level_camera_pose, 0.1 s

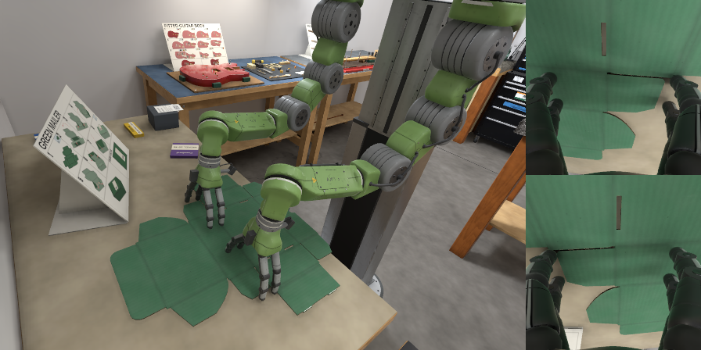R -122 589 670, -9 98 -17, 60 -8 -80, 126, tips 19 -74 147, 18 74 147, -18 74 147, -18 -74 147. L 26 589 469, -19 98 -4, 59 8 -80, 126, tips 19 74 146, 18 -74 147, -18 -74 147, -18 74 147. Base. Camera 611, 5 56 83, 100 -9 0
R469647418491598483560492420126t500500500i500500500m500500500r500500500 L506647367481598496559508420126t500500500i500500500m500500500r500500500 B500500500

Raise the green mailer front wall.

R468646418491598483560491420126t500501501 L507646366481598497560509420126t501497501
